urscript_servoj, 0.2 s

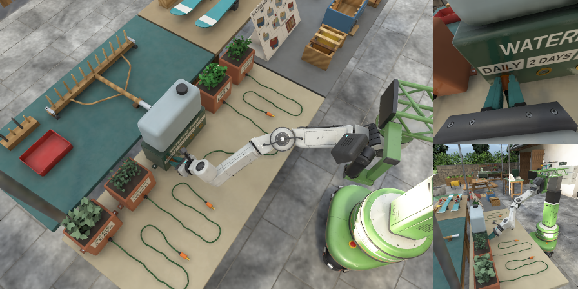R joints -6 82 -121 43 44 -54 -81, 1134 210 60, 78 -23 -58, -29 -96 0, 16. Torso joints 386. Base. Camera 756 750 1386, 14 -46 -88, -95 -30 0
servoj([-0.1002, 1.4314, -2.1044, 0.7505, 0.7719, -0.9444, -1.4078])
rq_move(212)
set_torso([0.386])
set_base([0.000, 0.000, 0.0000])

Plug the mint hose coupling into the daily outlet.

servoj([-0.1007, 1.4303, -2.1042, 0.7469, 0.7807, -0.9451, -1.4203])
rq_move(125)
set_base([0.000, 0.000, 0.0008])
